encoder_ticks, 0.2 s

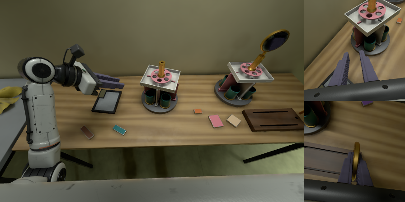R joints 104 95 -118 67 -67 51 -39, 419 -702 123, 50 2 -87, 4 -100 0, 9. L joints 21 11 0 117 46 -98 151, 511 127 181, 46 -57 -68, -78 -62 -1, 26. Torso joints 384. Base. Camera 143 -2 563, 58 -2 -81, -3 -100 0
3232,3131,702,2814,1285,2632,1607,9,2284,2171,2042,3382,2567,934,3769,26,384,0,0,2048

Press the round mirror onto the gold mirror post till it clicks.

3244,3135,760,2873,1243,2697,1608,0,2284,2171,2043,3382,2567,934,3769,26,384,0,0,2048
